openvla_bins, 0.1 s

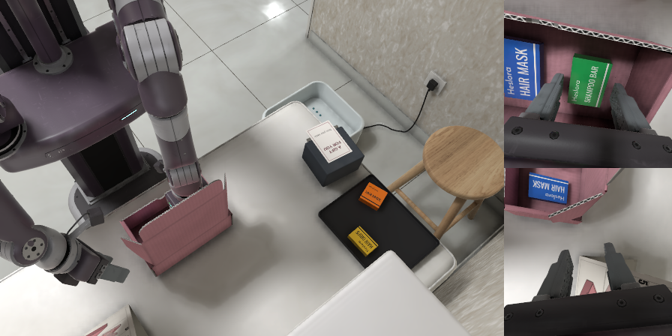R -281 203 881, 39 38 84, 78 34 -52, 44. L -149 110 1098, -3 48 88, 80 -52 31, 65. Base. Camera 1754, 2 -48 -88

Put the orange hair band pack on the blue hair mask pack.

128 128 128 128 128 128 121 129 113 117 128 128 128 176 128 128 128
